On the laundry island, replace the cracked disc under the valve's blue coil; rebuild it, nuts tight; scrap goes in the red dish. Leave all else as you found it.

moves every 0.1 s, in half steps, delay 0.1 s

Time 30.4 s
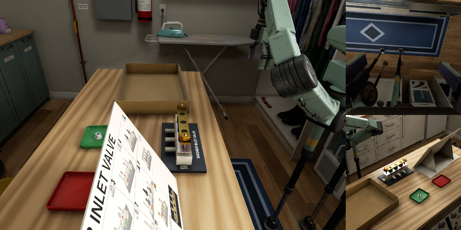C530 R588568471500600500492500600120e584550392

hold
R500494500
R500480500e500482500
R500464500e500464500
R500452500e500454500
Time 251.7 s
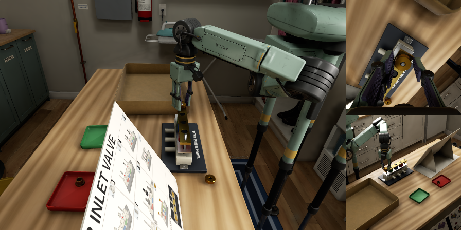C530 R512592427500600500584500554036e588548382

hold
hold
hold
hold
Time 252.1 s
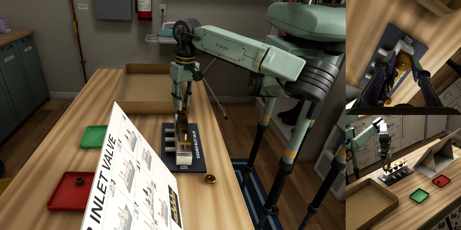C530 R512592427500600500584500554028e589548382

hold
hold
hold
R502500501500546500500e485528489
R502500501500590500500
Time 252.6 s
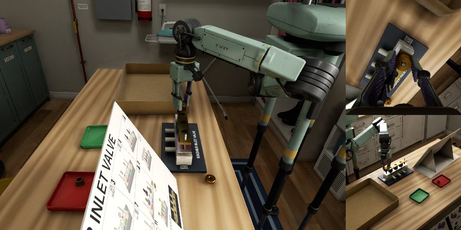C530 R512592427500600500584500554027e589548382

R502500501500608500500e481538489
R502500501500612500500e486522495
R502500501500612500500e498504499
R502500501500614500500e498504499
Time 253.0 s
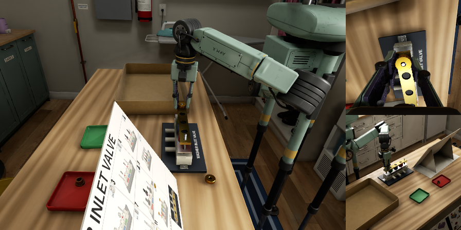C530 R512592427500600500597500476027e585556379

R502500501500612500500e497502500
R502500501500614500500e500500500
R502500501500612500500e502496501
R502500501498612499500e502496501
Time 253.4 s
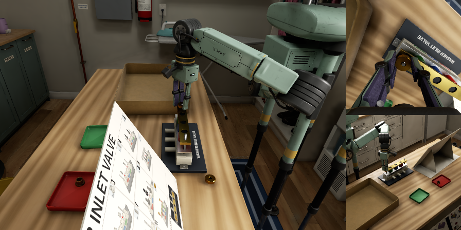C530 R512592427499600500549500413027e585556379

R502500501498614499500e500494503
R502500501498614499500e497500500
R502500501500610500500e500500500
R502500501500612500500e498504499
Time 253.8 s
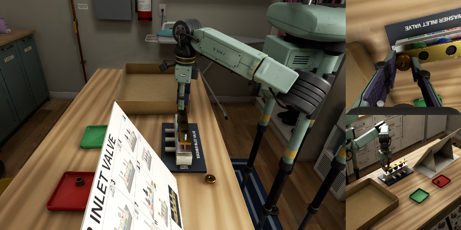C530 R512592427500600500470500405027e585556379

R502500501498610499500e497500500
R502500501498614499500e499496502
R502500501500612500500e502496501
R502500501500614500500e502496501
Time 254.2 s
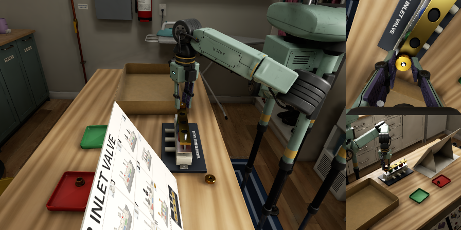C530 R512592427500600500410500456027e585556379

R502500501500610500500e502496501
R502500501500614500500e497504500
R502500501500610500500e499500502
R502500501498614499500e496504499
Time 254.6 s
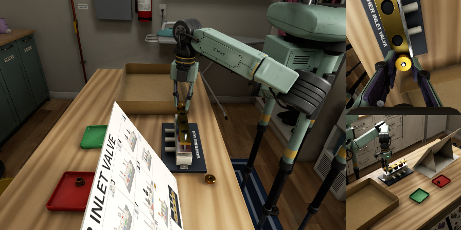C530 R512592427500600500406500534027e585556379

R502500501498612499500e497500500
R502500501500610500500e499498502
R502500501500610500500e497502500
R502500501498610499500e499496502
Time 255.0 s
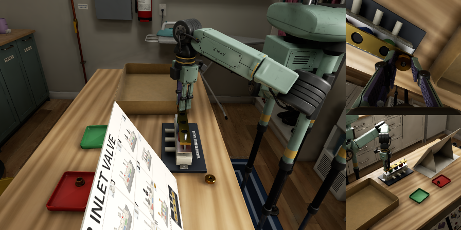C530 R512592427499600500460500592027e585556379

R502500501498612499500e491510499
R502500501498604499500
R502500501500568500500
R502498501500526500510
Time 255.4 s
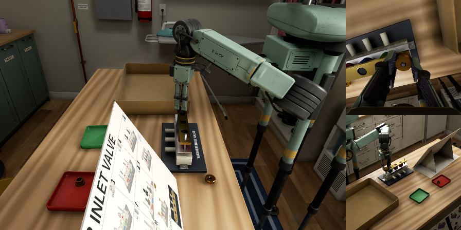C530 R512592427500600500534500594027e583559379

R502498501500504500509
R500500500
hold
R500500500501492498500
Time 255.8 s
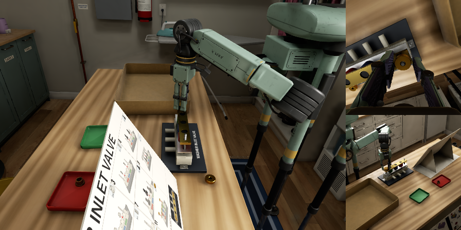C530 R512592427500600500539500592036e582561378

R500500500500456500500e513474507
R500500500500416500500
R500500500500394500500
R500500500500388500500
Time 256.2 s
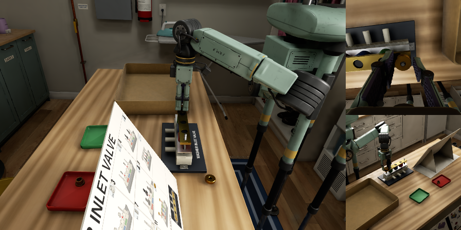C530 R512592427500600500509500600036e584556379

R500500500500388500500e516472509
R501498498500388500500e506492502
R498500499502388501500e504496501
R500500500502388501500e503500500
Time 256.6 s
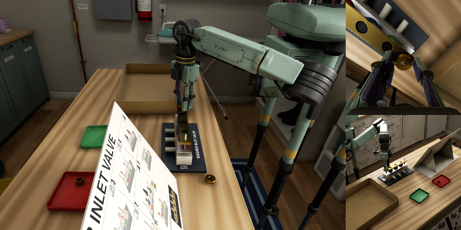C530 R512592427500600500427500568036e588550381

R500500500500386500500e497506498
R500500500500390500500e500500500
R499500502500388500500e497500500
R500500500500390500500e502496501
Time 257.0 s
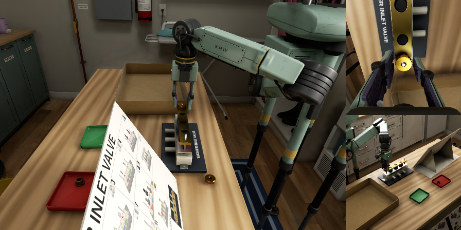C530 R512592427500600500400500494036e588550381

R500500500500388500500e499498502
R500500500500390500500e497506498
R500500500500390500500e500502500
R500500500500388500500e502498501
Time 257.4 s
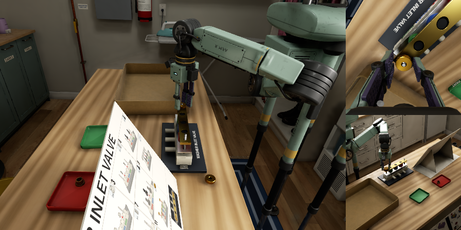C530 R512592427500600500436500423036e588550381

R500500500500388500500e499498502
R500500500500388500500e497500500
R500500500500388500500e498502499
R500500500500390500500e498504499
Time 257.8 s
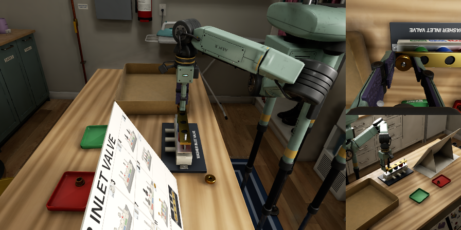C530 R512592427500600500513500401036e588550381

R500500500500390500500e500502500
R500500500500388500500e497502500
R500498500500390500500e498502499
R500500500500388500500e500494503
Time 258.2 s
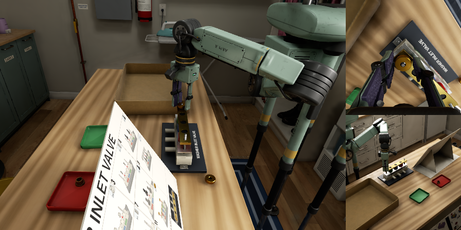C530 R512592427500600500580500441036e588550381

R500500500500390500500e499498502
R500500500500390500500e497506498
R500500500500390500500e500500500
R500500500500398500500e505492504
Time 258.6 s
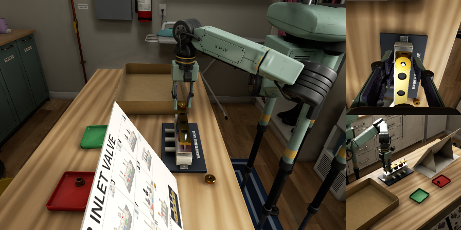C530 R512592427500600500598500518036e588550381

R500500500500436500500
R500500500500474500500
hold
R500500500500500500486
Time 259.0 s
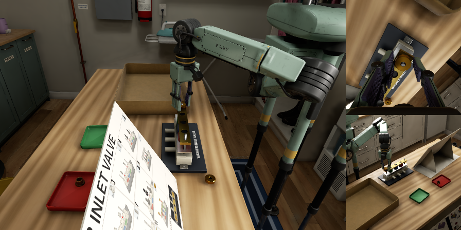C530 R512592427500600500584500554036e588548382

hold
hold
hold
hold
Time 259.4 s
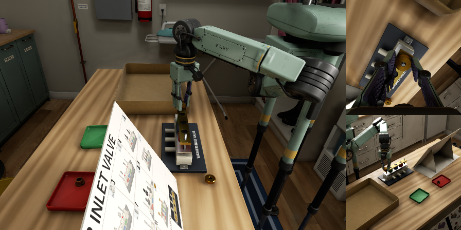C530 R512592427500600500584500554028e588548382

hold
hold
hold
R500500500500544500500
R500500500500590500500e476548482
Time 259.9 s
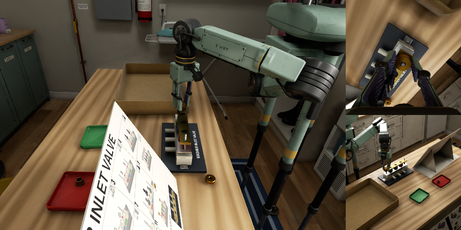C530 R512592427500600500584500554027e588548382

R500500500500610500500e481540486
R502500501500610500500e487522493
R500500503500612500500e498504499
R500500503501610498500e497502500
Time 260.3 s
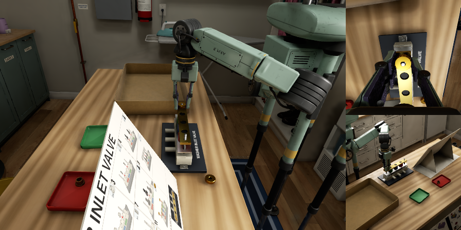C530 R512592427500600500600500495027e585556379

R502500501501612498500e497502500
R502500501500612500500e500500500
R502500501500610500500e498504499
R502500501500612500500e499498502
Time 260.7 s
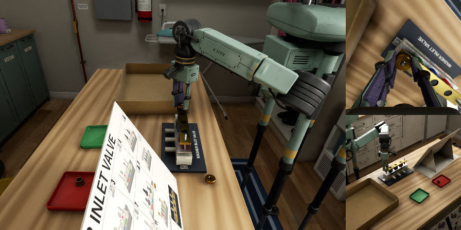C530 R512592427500600500557500418027e585556379

R502500501498614499500e503490502
R503500502498612499500e499496502
R503500502498610499500e500494503
R502500501500612497500e497502500
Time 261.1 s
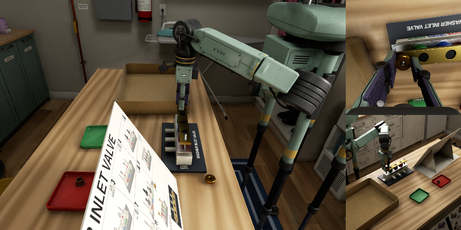C530 R512592427499600500490500401027e585556379

R503500500500610497500e498502499
R503500500500610500500e499498502
R503500500500612500500e498504499
R503500500498610499500e500500500
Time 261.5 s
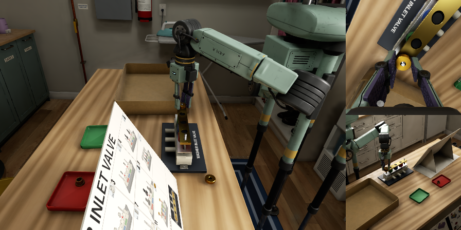C530 R512592427500600500415500447027e585556379

R503500500498610499500e500500500
R503500500498610499500e503498500
R503500500500612500500e505490504
R501500498500612500500e502496501
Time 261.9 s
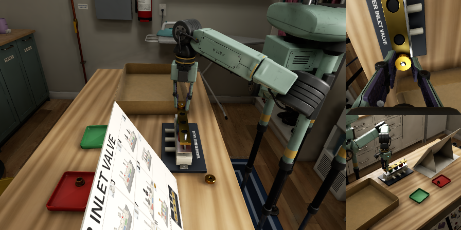C530 R512592427500600500403500524027e585556379

R501500498498612499500e500500500
R501500498498612499500e500498500
R501500498498612499500e498502499
R501500498500610500500e502498501
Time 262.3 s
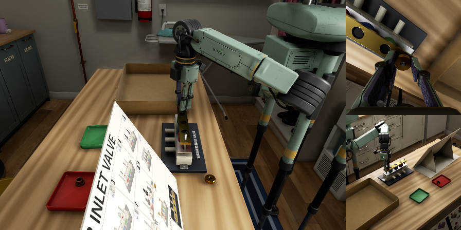C530 R512592427500600500452500588027e585556379

R500500500500612500500e494510498
R500500500500604500500
R500500500500566500500
R500500500500524500500
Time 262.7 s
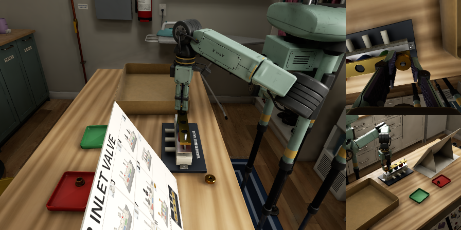C530 R512592427500600500528500596027e583559378

hold
hold
R500500500500500500513
hold
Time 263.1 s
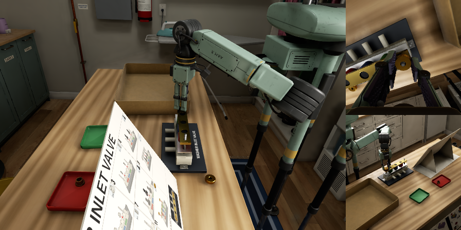C530 R512592427500600500538500592027e582560378

hold
hold
R500496500
R500480500
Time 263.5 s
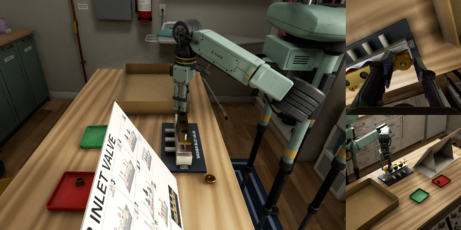C530 R512592427500600500539500592040e582561378

R501464498500498500500
R510462493500482500500
R522470479500462500500e538468505
R540488458500444500500
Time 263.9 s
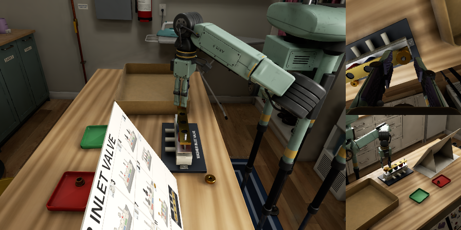C530 R513586426500600500534500594040e583557379

R551506436500430500500
R554522418500424500500
R547532413500426500500e593506501
R538540409501426498500e584506504
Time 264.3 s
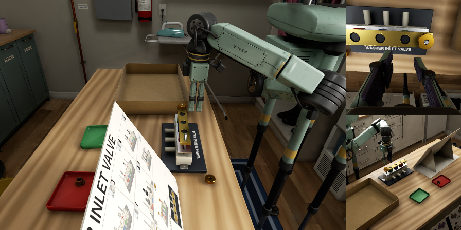C530 R523587414499600500487500599040e600555378

R530542411498426499500
R522544408498426499500
R516546406500424500500
R509548405500426500500
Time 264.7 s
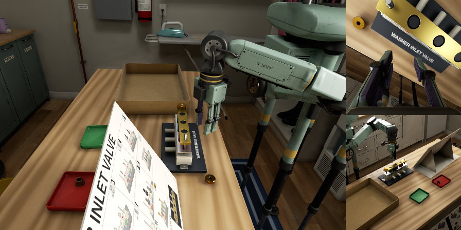C530 R530596395500600500437500578040e615557379

R504548409497428500500
R504548409497426500500e512502504
R503546414497426500500
R503536434499438502500
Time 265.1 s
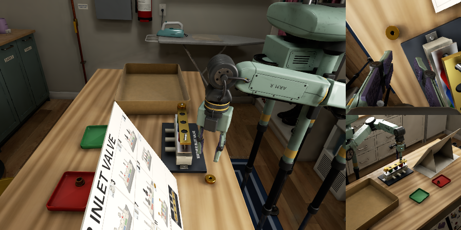C530 R531605378500600500408500540040e620559380

R505526452499450502500
R502514477499472502500
R500504493498490499500
hold
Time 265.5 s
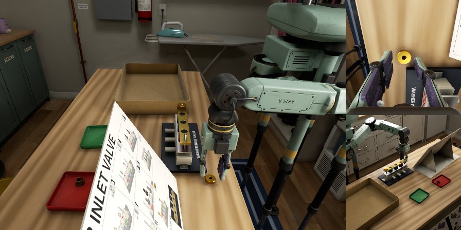C530 R532612364500600501400500497040e621560380

hold
hold
R498514499
R497526500499502502500
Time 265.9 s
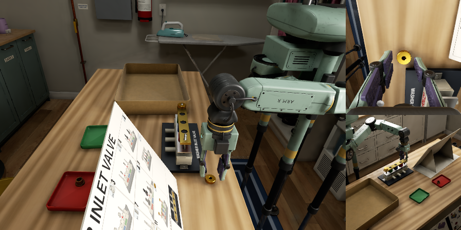C530 R532612364500600500400500497040e621560380

R499530502
R500524500
R500514500
hold
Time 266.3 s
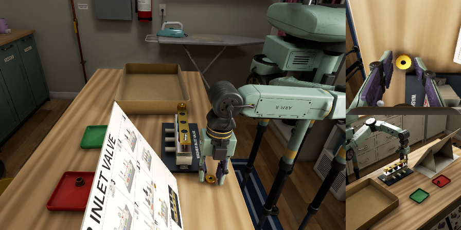C530 R532617364500600499400500498040e621563379

R500500500
R500500500500500500482
hold
hold
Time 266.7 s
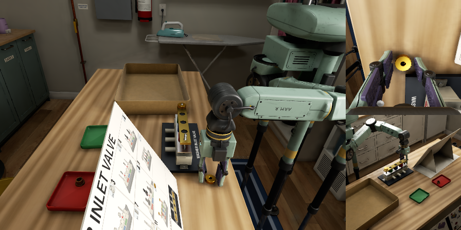C530 R532618364500600499400500498039e621563379

hold
hold
hold
hold
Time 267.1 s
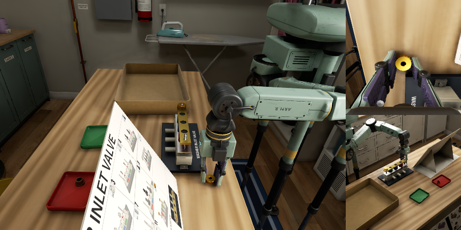C530 R532618365500600499400500498027e621563379

hold
R500490500
R500480500500496500500
R500472500500474500500
R500468500500448500500
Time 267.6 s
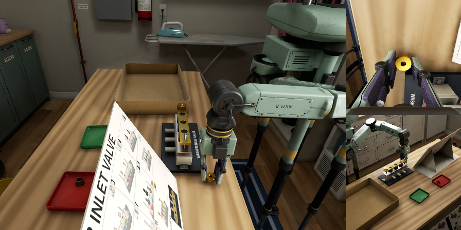C530 R532615365500600500400500495027e621562379

R500462500500422500500
R500458500500406500500
R499456502502400501500e494474508
R496452502502398501500e495484504
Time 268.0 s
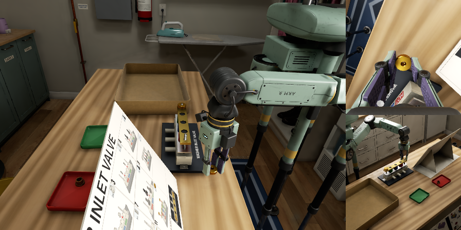C530 R532607365500600499420500441027e620555382

R495450504500396500500e490492500
R494450505500398500500e487496498
R493450507500398500500e486496499
R491450509500400500500e481494499
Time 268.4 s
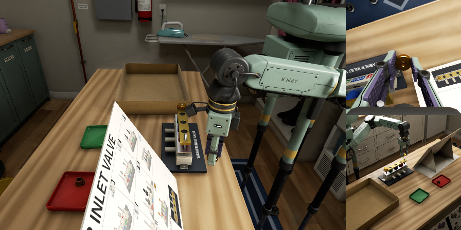C530 R531597365500600500482500402027e619552382

R487452511500398500500e478490499
R485454514500396500500e475494497
R481462516500396500500e475496497
R480470518500396500500e474498496
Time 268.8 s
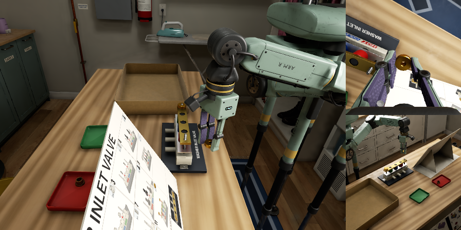C530 R528588368500600500545500411027e615551382

R479480519500398500500e475498497
R476488522500396500500e472498497
R472496525500398500500e474498499
R469500527500396500500e472498497
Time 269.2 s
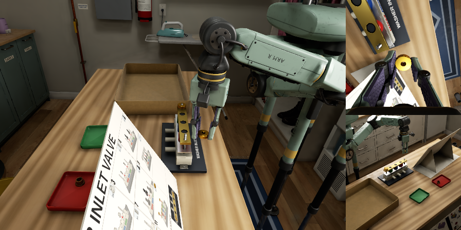C530 R523583372500600500597500474027e609550381

R466508530502396501500e474498499
R467512528502396501500e474500499
R472512525500398500500e480498500
R478510521500400500500e483498500
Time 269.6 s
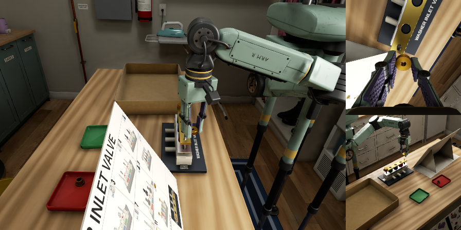C530 R516585378500600500588500548027e603550381

R484506516499412502500e487504498
R489504512499430502500e491504499
R494502505502462501500
R497500500502486501500
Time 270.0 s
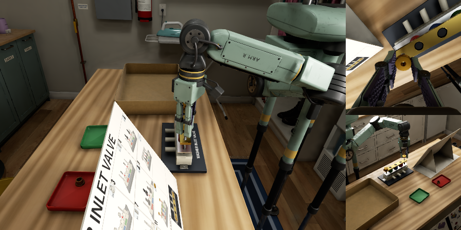C530 R513586381500600499548501588027e600550381

hold
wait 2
R502502501
R502504501
R500506500
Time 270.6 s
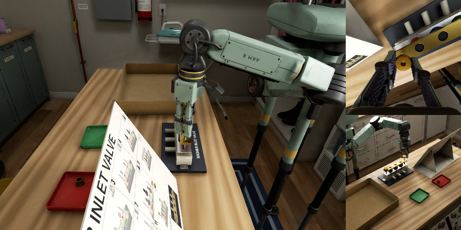C530 R513586381499600500545500589027e600550381

R500508500500500497500
R500508500
R500506500500500500500
R500506500
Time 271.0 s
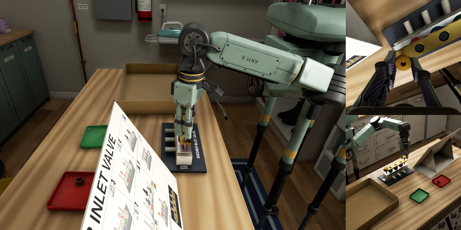C530 R513588381501600500545500589027e600550380

R500508500
R500512500
R500510500
R500510500
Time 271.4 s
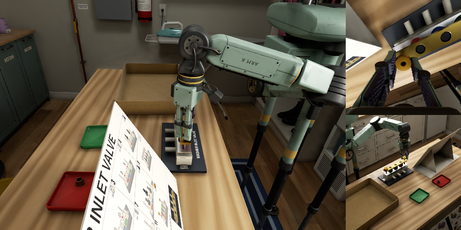C530 R513589381500600500545500589027e600551380

R500508500
R500506500
hold
hold
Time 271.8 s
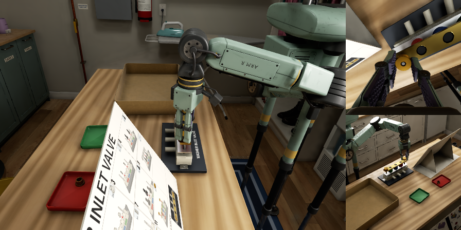C530 R513591381500600500545500589027e601552380

R502504501500544500500
R502504501500590500500
R502504501500610500500
R502504501500614500500e498508496
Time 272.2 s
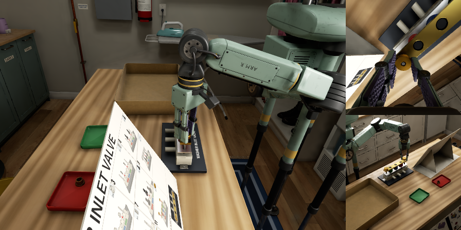C530 R513591381500600500577500563027e600554379

R502504501501612498500
R502504501501612498500e499496502
R502504501500614500500
R502504501500612500500e502498501
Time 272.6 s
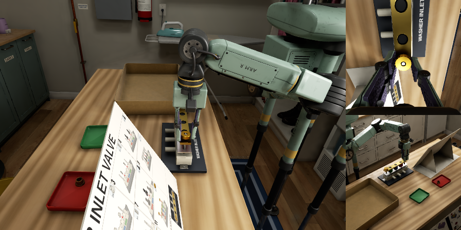C530 R513591381500600500599500489027e600556378

R502504501500614497500e502496501
R502504501500612497500e500500500
R502504501500612497500e500500500
R502504501501612498500
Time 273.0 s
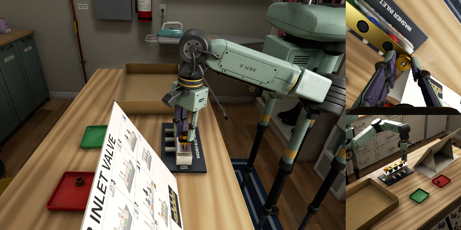C530 R513591381500600499560500420027e600556378

R502504501501612498500e503494502
R502504501501614498500
R502504501501612498500e502498501
R502502501501614498500e502498501
